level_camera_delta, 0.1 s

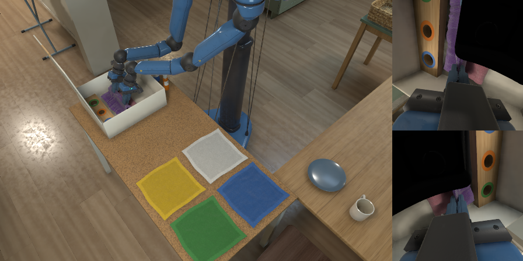R -511 1323 1282, -32 91 -26, -71 -41 -58, 7. L -434 1322 1186, -32 91 -26, 71 41 57, 7. Base. Camera 1408, -2 81 59, 100 2 0

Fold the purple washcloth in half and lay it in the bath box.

R512512510499500501498 L514513510499500501497 B500500500
